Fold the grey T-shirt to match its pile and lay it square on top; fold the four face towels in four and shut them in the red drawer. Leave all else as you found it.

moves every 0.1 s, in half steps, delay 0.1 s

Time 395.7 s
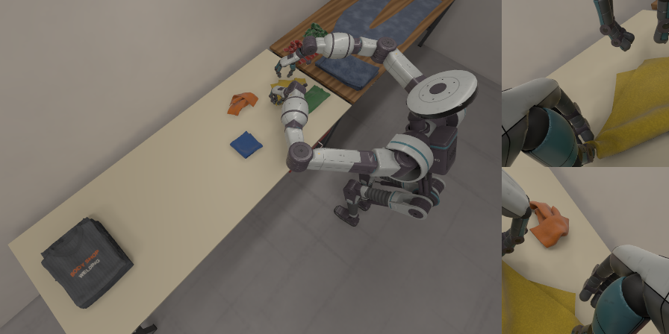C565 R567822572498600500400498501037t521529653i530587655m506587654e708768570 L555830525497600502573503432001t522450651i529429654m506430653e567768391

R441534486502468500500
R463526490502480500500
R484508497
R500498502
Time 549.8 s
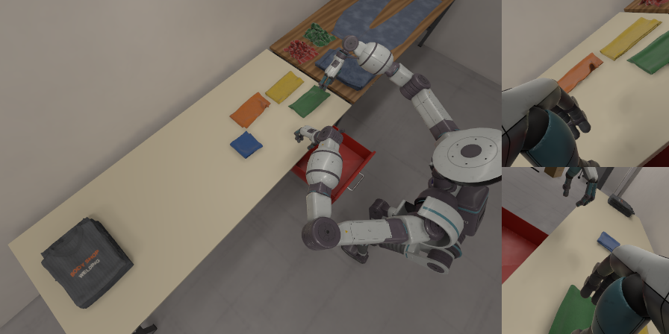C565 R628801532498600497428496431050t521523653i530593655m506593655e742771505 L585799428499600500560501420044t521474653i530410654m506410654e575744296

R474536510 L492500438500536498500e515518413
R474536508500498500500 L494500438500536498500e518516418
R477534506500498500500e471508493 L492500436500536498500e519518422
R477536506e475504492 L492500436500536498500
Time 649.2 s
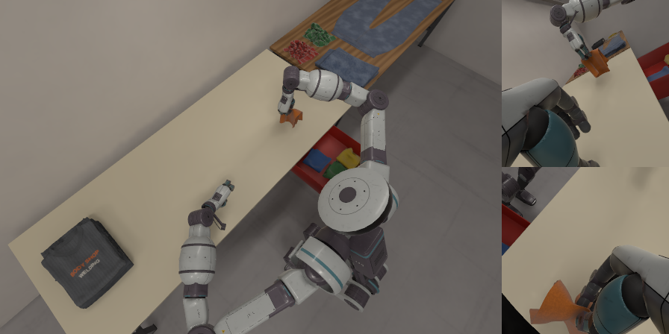C565 R569797485538582542444557440002t522547652i530570654m506570653e667757461 L480809358515593534462537416044t521475653i530410654m506410654e467765207

R572498504500502498500
R570498504
R570498504
R568498503
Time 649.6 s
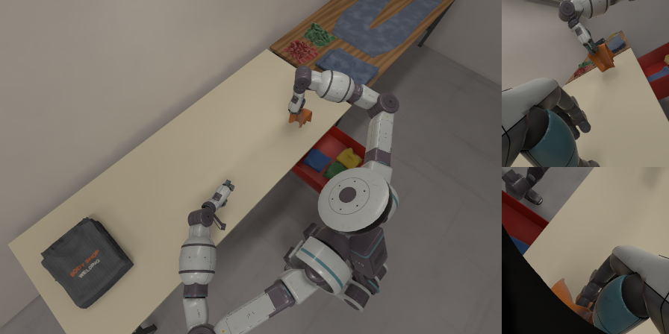C565 R584797485539582543444558440002t522547652i530570654m506570653e680759458 L481809358515593534462537416044t521475653i530410654m506410654e467765207

R570500504
R570500504
R570500504
R570500504
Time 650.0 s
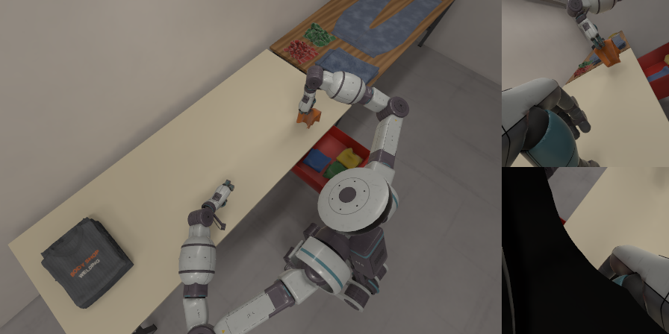C565 R598797486539582542444557440002t522547652i530570654m506570653e692761453 L480809358515593534462537416044t521475653i530410654m506410654e467765207

R570500506
R570500506500500500500
R570500504
R570500504
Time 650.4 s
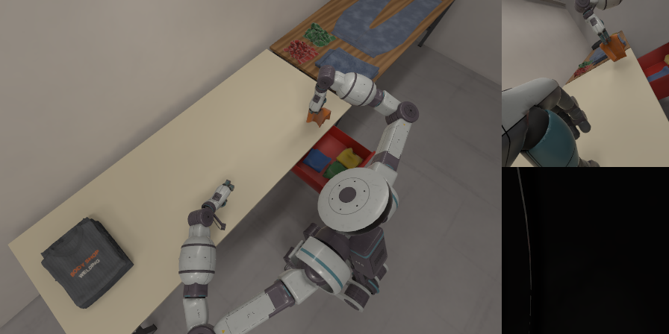C565 R613797487539582542444557440002t522547652i530570654m506570653e704762447 L480809358515593534462537416044t521475653i530410654m506410654e467765207

R570500504502500500500
R570502504
R571502502
R571502502500500500500
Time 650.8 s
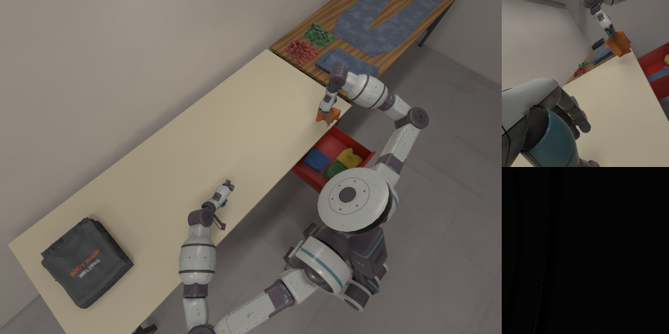C565 R627797488538582543444558440002t522547652i530570654m506570653e715764439 L480809358515593534462537416044t521475653i530410654m506410654e467765207

R571502502e549514460
R571504502e547516461
R570504504502502502500e545516459
R570504506e543514459
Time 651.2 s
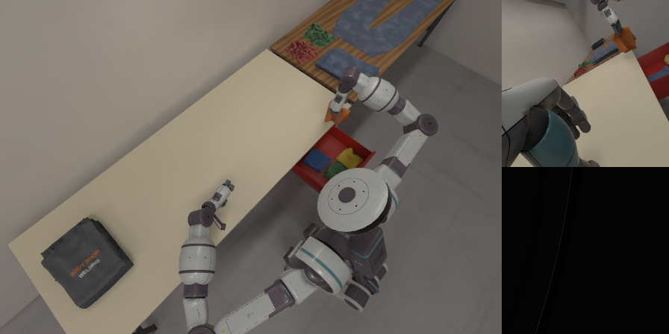C565 R642798488538582544444557440002t521548652i530570654m506570653e725766431 L481810358515593534462537416044t521475653i530410654m506410654e467766207

R570506506
R570506506
R570508508502500500500
R569508512
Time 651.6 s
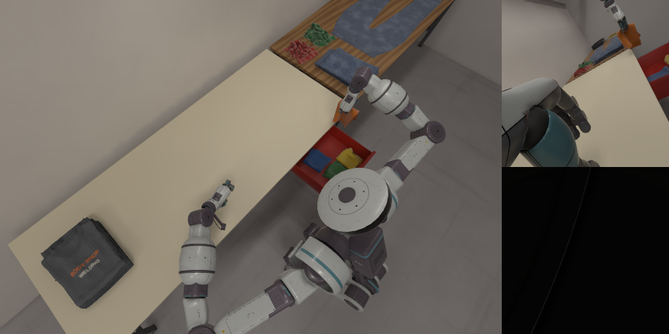C565 R656799489537582544443557441002t521548652i530570654m506570653e733769422 L481809358515593534462537416044t521475653i530410654m506410654e467766207

R568510515502500500500
R563516521502500500500e524512467 Le500498500
R553532523502500502500e521514473
R541546523504500503500
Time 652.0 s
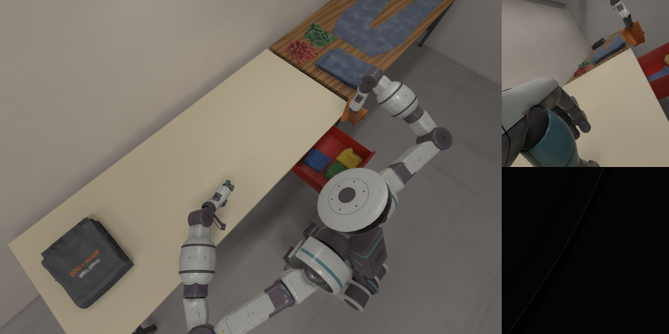C565 R670801493536582545442557442002t521548652i530570654m506570653e740770415 L481809358515593534462537416044t521475653i530410654m506410654e467765207

R529558519
R522564516504500501500
R516564515502500502500
R514562514502500502500e511506486
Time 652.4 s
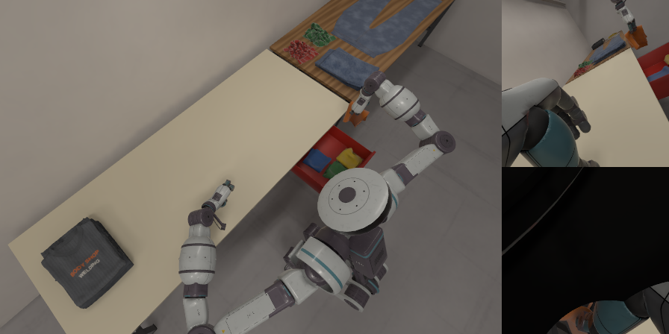C565 R677812497535582546442558443002t521548652i530570654m506570653e743771410 L481809358515593534462537416044t521475653i530410654m506410654e467765207

R509540508502500502500e505512493
R504516503e503506494
hold
hold
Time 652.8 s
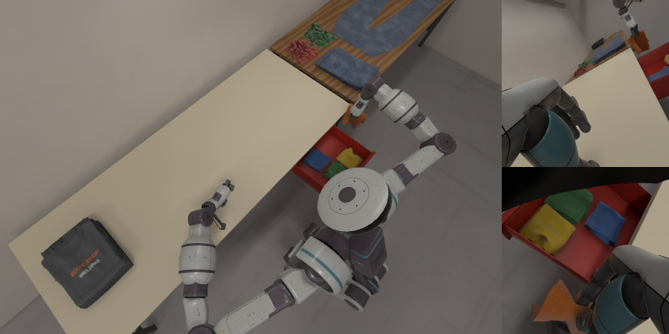C565 R679821499534582547441557443002t521548652i530570654m506570653e744772408 L481809358515593534462537416044t521475653i530410654m506410654e467765207

hold
hold
hold
hold
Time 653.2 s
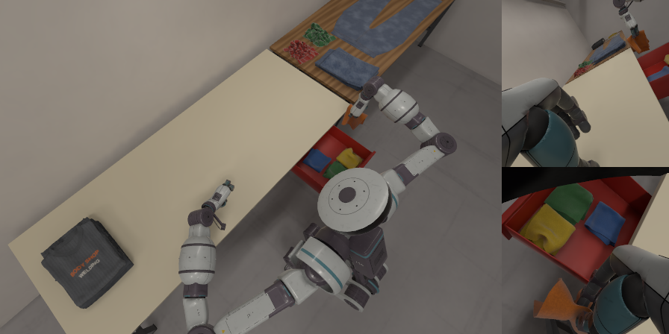C565 R679821499534582547441557443002t521548652i530570654m506570653e744772408 L480809358515593534462537416044t521475653i530410654m506410654e467765207

hold
hold
hold
hold
